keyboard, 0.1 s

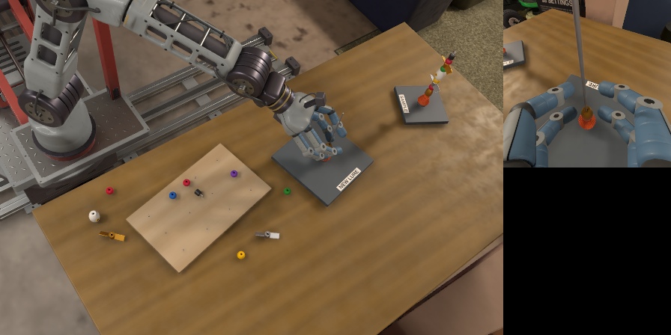R 279 930 617, 79 56 -24, -30 1 -95, 29, tips 18 -23 146, 18 22 146, -18 22 146, -18 -22 146. Camera 1011, 9 86 50, 99 -11 0

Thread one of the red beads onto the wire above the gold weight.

> z2
